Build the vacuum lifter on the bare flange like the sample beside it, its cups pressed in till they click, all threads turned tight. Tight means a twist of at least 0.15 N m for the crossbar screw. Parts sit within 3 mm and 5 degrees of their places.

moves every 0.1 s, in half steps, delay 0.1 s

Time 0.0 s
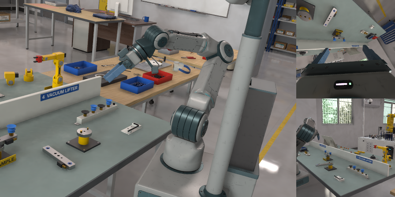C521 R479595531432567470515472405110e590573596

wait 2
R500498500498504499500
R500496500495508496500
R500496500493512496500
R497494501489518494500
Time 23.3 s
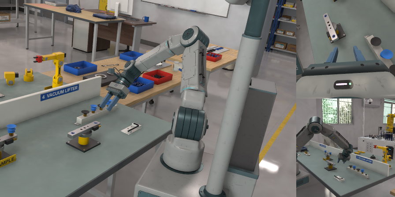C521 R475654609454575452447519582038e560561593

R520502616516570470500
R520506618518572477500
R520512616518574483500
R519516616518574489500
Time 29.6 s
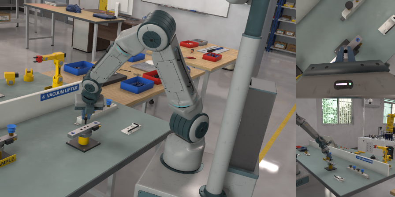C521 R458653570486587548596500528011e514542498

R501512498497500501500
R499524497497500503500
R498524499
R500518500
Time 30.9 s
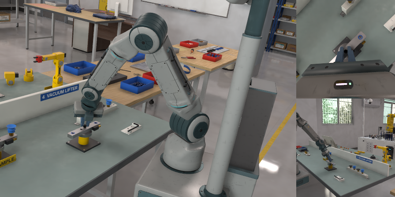C521 R458661569485587546596502528012e509545499

R502506501500500500514
hold
hold
hold
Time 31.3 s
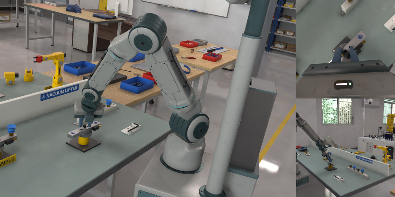C521 R458662569485587547596502528026e508545499

R500498500500480487500
R501498498500442468500
R501498498498414455500
R500498500497404453500
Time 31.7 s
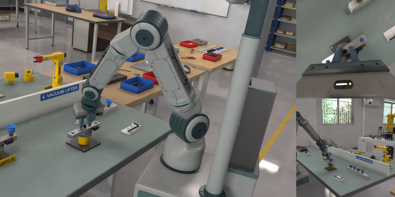C521 R458662569486590542583488554026e509543504

R501498498498402455500
R501498498497402459500
R503500497496400461500
R501500498495398465500
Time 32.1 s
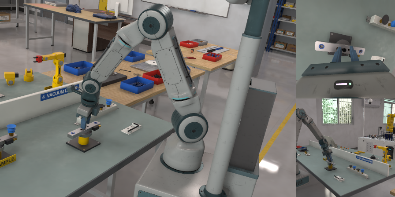C521 R458661569489595531518471594026e514539521

R501500498492398466500
R501500498491398470500
R501500498492396474500e509504543
R501500496490396478500
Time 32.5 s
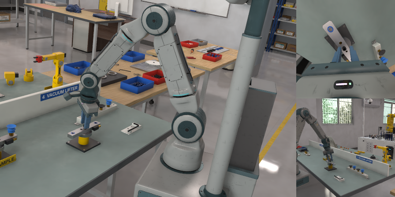C521 R458661568493598519441481579026e517538534

R499500496490394480500
R501502498489394484500
R501502498488394485500
R501502498487394489500
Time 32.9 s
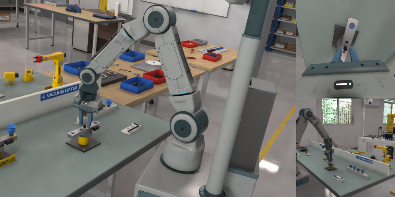C521 R458661568497600507401496513026e519539544

R501502498490394492500
R502502501495394496500
R500500500498392499500
R500500500500392500500
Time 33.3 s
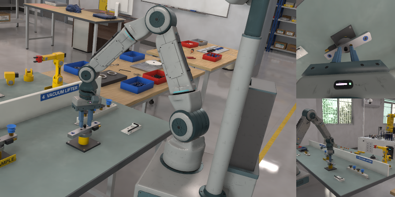C521 R459661567500600500422500438026e520542553

R500500500500416500500
R500500500500458500500
R500500500500488500474
R500500500500498500500
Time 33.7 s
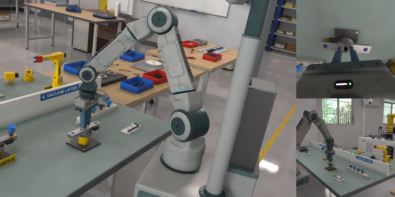C521 R458661568500600500461500408026e522543558

hold
hold
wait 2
R500500500500544500500
R500500500500588500500
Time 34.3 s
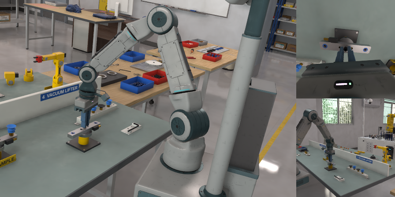C521 R458661567500600500462500408012e522543558

R500500500500602500500
R500500500500604500500
R500500500500604500500
R500500500500604500500
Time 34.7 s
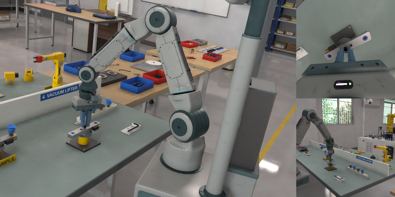C521 R458661567500600500410500456012e520541552

R502500501500604500500
R502500501499604502500
R502500501499604502500
R502500501500604500500
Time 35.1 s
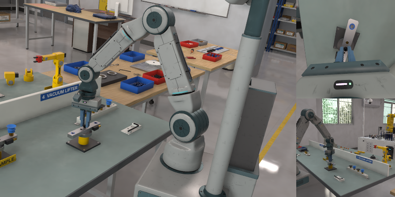C521 R458661567499600500405499533012e518541547

R502500501500604500500
R502498501500604500500
R502498501500604500500
R502498501500604500500e486500472
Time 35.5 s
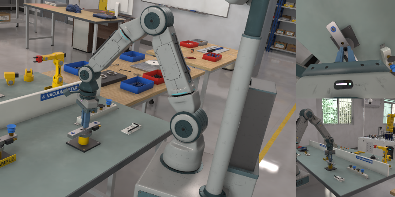C521 R458661567499600500457500590012e516540542

R502498501498604499500
R502498501498604499500
R502498501498604499500
R502498501500604500500
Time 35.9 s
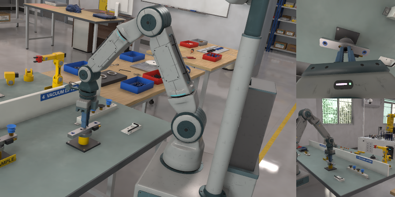C521 R458661567499600500534500594012e513540537

R502498501500604500500
R502498501500604500500
R502498501500604500500
R502498501500604500500
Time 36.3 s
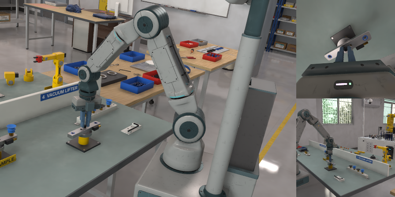C521 R458661567499600500591500543012e511541532

R502498501500604500500
R502498501499604502500
R502498501499604502500
R502498501500604500500
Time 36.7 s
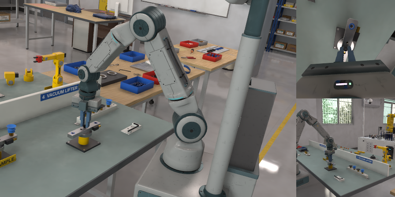C521 R458662567500600500597500475012e508542526

R502496501500604500500
R502496501500604500500
R502496501500604500500e481516462
R502496501500604500500
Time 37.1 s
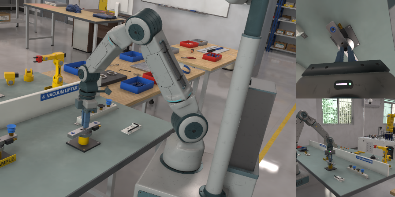C521 R458662567499600500542500409012e505544520

R502496501500604500500
R502496501500604500500
R502496501500604500500
R502496501500596500500
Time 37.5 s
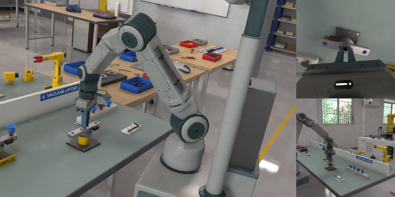C521 R458662567499600500474500403012e500548512

R501496503500562500500
R501496503500526500510e489512482
hold
R503496499500502500500
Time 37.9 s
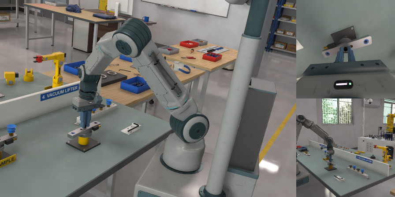C521 R458662567500600500426499433012e497552506

hold
R500500500
hold
hold
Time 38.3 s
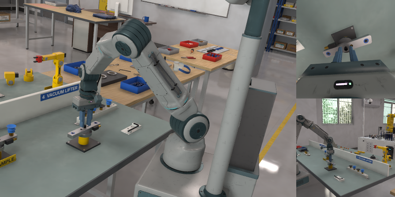C521 R458661567499600500424499435022e497552506

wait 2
R500500500500456500500
R500500500500412500500
R502500501500396500500
R500500500501396498500
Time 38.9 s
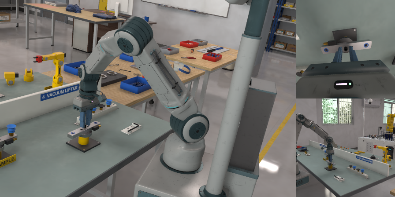C521 R458661567499600500449500414022e499550509

R500500500501396498500
R500500500500396500500
R500500500499396502500
R500500500500396500500
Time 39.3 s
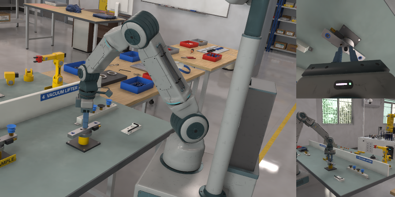C521 R459661567500600500525500403022e503546517

R500500500501396498500
R500500500500396500500
R500500500500396500500
R500498500500396500500
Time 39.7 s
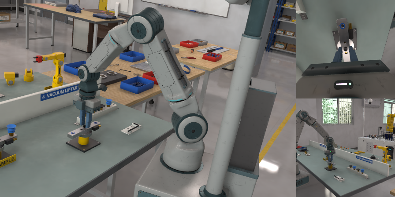C521 R458661567499600501587501450022e507543524

R500500500500396500500
R500500500500396500500
R500500500501396498500
R500500500501396498500
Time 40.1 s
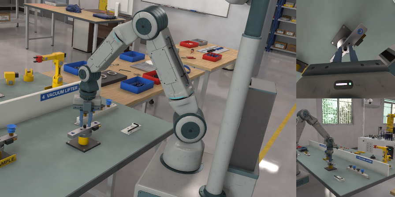C521 R458661567499600500596501527022e510541530

R500500500500396500500
R500500500500396500500
R500500500500396500500
R500500500500396500500
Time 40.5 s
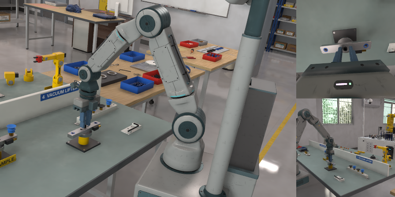C521 R459661567499600500549500587022e513541536

R500500500500396500500e507500517
R500500500501396498500
R500500500501396498500
R502500501500396500500
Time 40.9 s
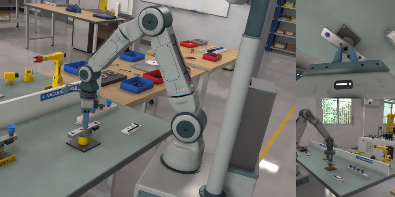C521 R458661567499600500472500596022e515540540

R502500501500398500500
R500500500500398500500
R498500499500396500500
R500500500500396500500
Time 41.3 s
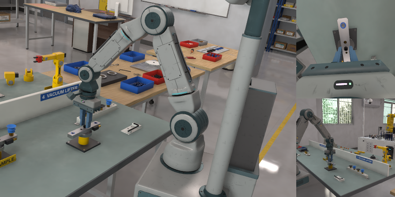C521 R459661567500600500418500557022e517541545

R500500500500396500500
R500500500500396500500
R500500500500396500500
R502500501500396500500
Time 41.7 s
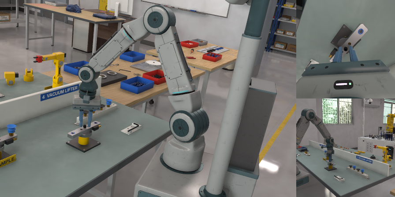C521 R458661567500600500402500482022e519541550

R500500500500396500500
R500500500500402500500
R500500500500436500500
R500500500500474500478
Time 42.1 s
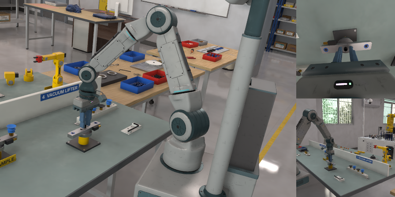C521 R458661567500600500451500413022e521542556

hold
hold
R500500500500500500500
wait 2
R500500500500544500500
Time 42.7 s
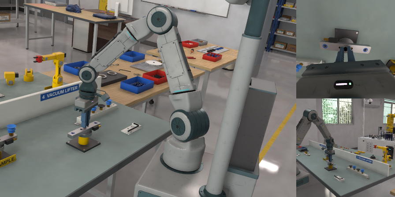C521 R459661567500600500462500408010e522542557

R500500500500588500500
R500500500500602500500
R499500502499604502500
R499500502500604500500
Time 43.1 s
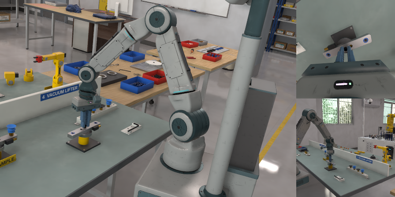C521 R458661567500600500415500447010e520542553

R501500503500604500500
R501500503500604500500
R501500503500604500500
R502500501500604500500
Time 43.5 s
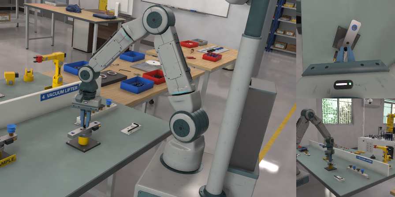C521 R458661567499600499403499523010e518541548

R502500501500604500500
R502500501500604500500
R502500501500604500500
R502500501500604500500
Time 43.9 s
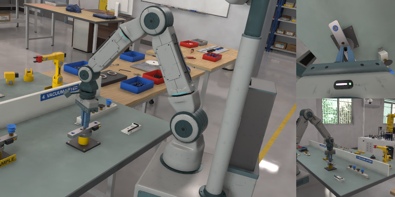C521 R458661567499600500439500580010e516540543

R502500501500604500500
R502500501500604500500
R502500501500604500500
R502500501500604500500
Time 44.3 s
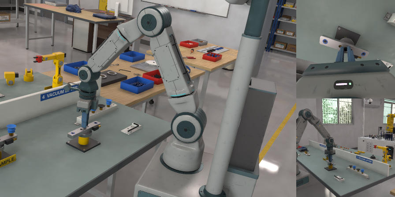C521 R458661567499600500524500597010e514541538

R502500501500604500500
R502500501500604500500
R502500501499604502500
R502500501499604502500
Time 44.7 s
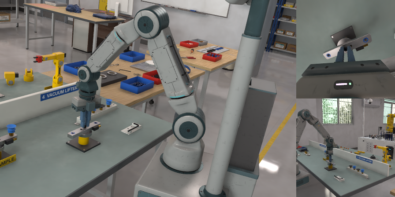C521 R458662567499600500586500552010e511541533

R502500501500604500500
R502500501500604500500
R502500501500604500500
R502500501500604500500
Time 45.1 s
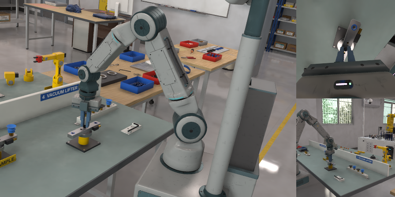C521 R458662567499600501597501475010e509542528

R500500500499604502500e482510467
R500500500499604502500
R500500500500604500500
R500500500500604500500
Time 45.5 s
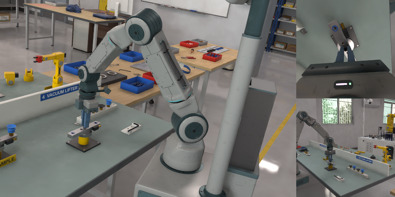C521 R458662567500600500551500414010e505544521

R500500500500604500500
R500500500500604500500
R500500500500604500500
R499500502500604500500
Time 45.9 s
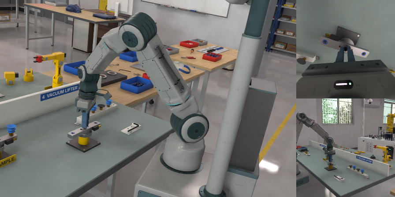C521 R458662567500600500474500403010e501547514

R499500502500598500500
R499500502502562501500e484518472
R501500503502524501512e490512480
R501500503500508500500
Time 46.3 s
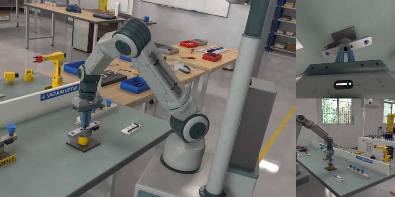C521 R458662567500600500426500433010e497552507

R500500500500502500500
R500500500
hold
hold
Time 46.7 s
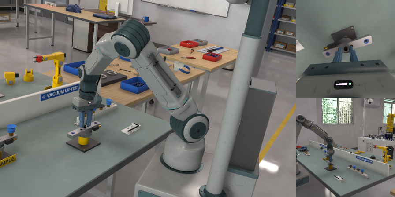C521 R458662567500600500425500434022e496553505

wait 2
R500500500500456500500
R500500500500412500500
R502500501500398500500
R500500500500396500500
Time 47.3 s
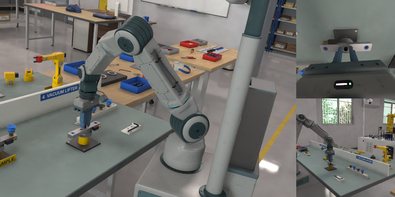C521 R458662567500600500458500409022e498550509

R500500500500396500500
R499498502500396500500
R500498500500396500500
R500500500500396500500
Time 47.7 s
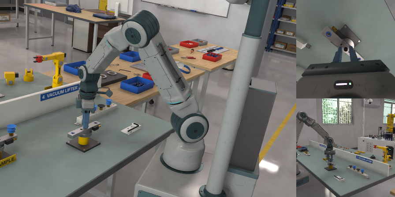C521 R458662567499600500525500403022e503546517

R500500500501396498500
R500500500500396500500
R500500500500396500500
R500500500500396500500
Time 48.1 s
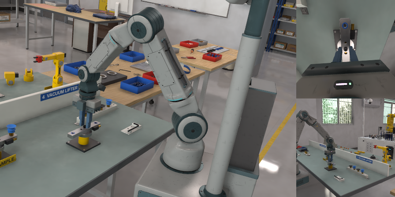C521 R458662567499600500591501459022e506543524

R500500500500396500500
R500500500500396500500
R500500500500396500500
R500500500500396500500
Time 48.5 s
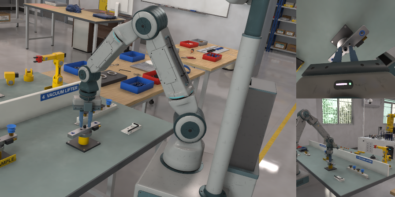C521 R458662567499600500593501536022e510541530

R500500500501396498500
R500500500501396498500
R500500500500396500500
R500498500500398500500e511498516
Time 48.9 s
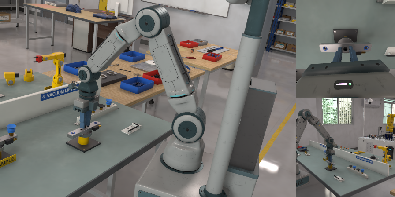C521 R458662567500600500540500592022e512541536

R502498501500398500500
R501500498500396500500
R500500500500396500500
R500500500500396500500
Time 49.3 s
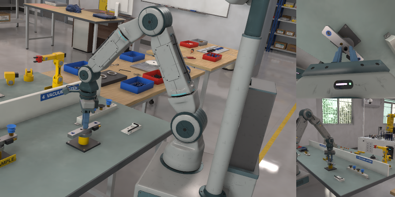C521 R459662567499600500463500593022e515540540

R500500500500396500500
R500500500500396500500
R500500500500396500500
R500500500500396500500
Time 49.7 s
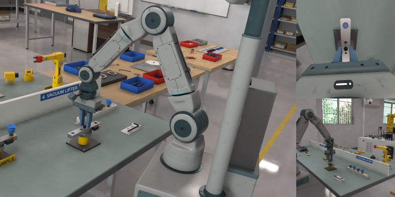C521 R458662567499600500413500549022e517541545

R500500500500396500500
R500500500500396500500
R500500500500396500500
R500500500500396500500
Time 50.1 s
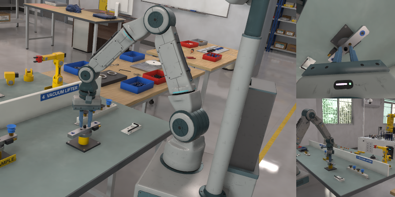C521 R458662567500600500404500472022e519541551

R502500501500396500500e508502520
R500500500500402500500
R500500500500436500500
R499500502500474500478
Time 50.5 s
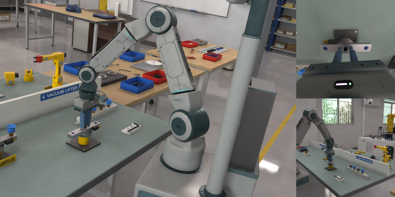C521 R458662567500600500456500410022e521542556

R500500500e506502508
hold
R500500500499500502500
hold
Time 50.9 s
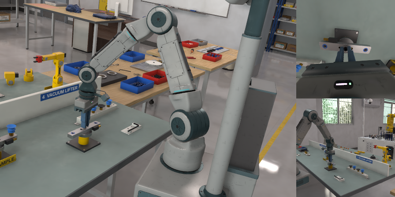C521 R458662567500600500462500408012e522543558

hold
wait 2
R500500500500544500500
R500500500500588500500
R500500500500604500500
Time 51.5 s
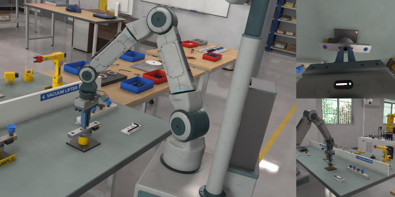C521 R458662567499600500450500413012e521542556

R502500501500604500500
R502500501500604500500
R502500501500604500500
R502500501500604500500
